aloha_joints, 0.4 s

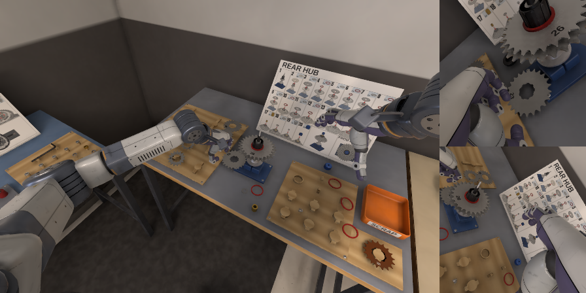R joints 95 58 -83 124 72 -72 47, 502 -169 257, 0 0 -100, 93 37 0, 96, tips 15 -36 107, 21 130 106, 4 130 108, -12 131 104, -30 124 84. L joints 51 38 -59 95 50 -61 25, 605 122 51, -3 -8 -100, -90 44 -1, 23, tips 16 -21 106, 16 -73 108, 6 -44 74, -10 -40 66, -22 -39 60. Torso joints 709. Base. Head 13 45. Camera 129 18 596, 68 16 -71, 23 -97 0
[0.890, 0.655, -1.025, 1.659, 0.868, -1.057, 0.436, 0.24, 0.016, -0.021, 0.106, 0.016, -0.073, 0.108, 0.006, -0.044, 0.074, -0.010, -0.040, 0.066, -0.022, -0.039, 0.060, 1.659, 1.018, -1.441, 2.160, 1.262, -1.252, 0.820, 1.00, 0.015, -0.036, 0.107, 0.021, 0.130, 0.106, 0.004, 0.130, 0.108, -0.012, 0.131, 0.104, -0.030, 0.124, 0.084, 0.709, 0.000, 0.000, 0.000, 0.229, 0.792]

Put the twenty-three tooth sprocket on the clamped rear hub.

[0.897, 0.603, -1.062, 1.520, 1.004, -0.947, 0.143, 0.24, 0.016, -0.021, 0.106, 0.016, -0.073, 0.107, 0.006, -0.044, 0.075, -0.010, -0.040, 0.066, -0.021, -0.040, 0.060, 1.659, 1.018, -1.441, 2.160, 1.262, -1.252, 0.820, 1.00, 0.015, -0.036, 0.107, 0.021, 0.130, 0.107, 0.005, 0.130, 0.109, -0.012, 0.131, 0.104, -0.030, 0.125, 0.083, 0.709, 0.000, 0.000, 0.000, 0.229, 0.792]
